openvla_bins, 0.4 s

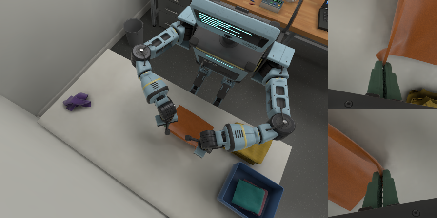R 13 90 1065, 0 41 91, -96 24 -11, 4. L 194 219 1004, 0 41 91, 55 -77 34, 2. Base. Camera 1898, 1 -41 -91

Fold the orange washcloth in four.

118 148 136 128 133 138 0 117 150 138 128 128 128 1 128 128 128
